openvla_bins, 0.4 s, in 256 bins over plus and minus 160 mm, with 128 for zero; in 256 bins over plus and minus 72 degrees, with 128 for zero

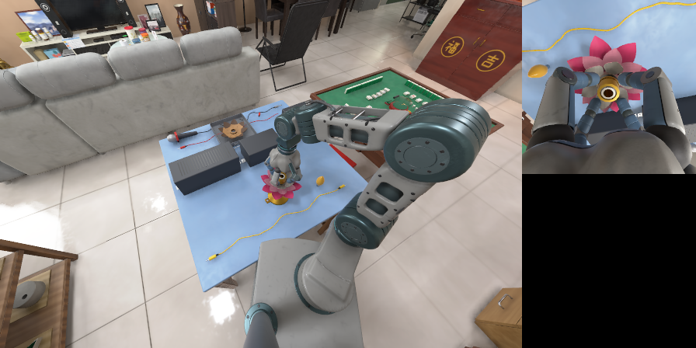R 81 8 689, 0 56 83, -85 -43 29, 50, tips 0 -35 157, 34 0 157, 0 35 158, -35 0 158. Base. Head 8 56. Camera 746, 0 -56 -83

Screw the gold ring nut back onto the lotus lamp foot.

128 128 128 128 81 57 80 128 128 128 128 128 128 128 128 128 128 128 128 128 128 128 128 128
